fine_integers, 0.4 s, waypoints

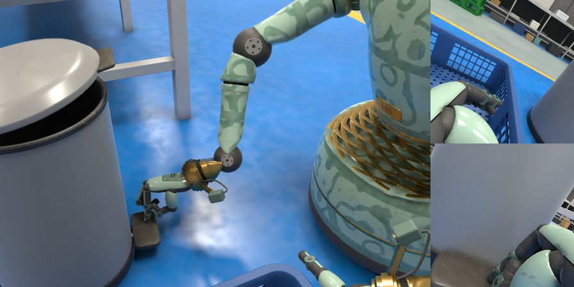R 518 -148 48, 49 13 -86, 80 -45 39, 0, tips 18 37 67, 15 38 104, 5 37 62. L 405 166 186, 30 -91 -30, -92 -35 15, 81, tips 13 10 103, 18 -89 104, 3 -89 105. Camera 603 446 636, -30 -76 -57, -93 37 0
51842,-14835,4817,24375,15436,7475,0,1780,3672,6748,1491,3828,10386,534,3663,6228,40468,16580,18611,17534,-10691,11525,8060,1268,1025,10334,1784,-8896,10429,341,-8945,10527

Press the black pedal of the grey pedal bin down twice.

51653,-14741,3734,24410,15478,7423,0,1847,3749,6816,1483,3949,10393,532,3662,6218,40511,16557,18532,17548,-10699,11515,8060,1267,1024,10334,1784,-8896,10429,341,-8945,10527
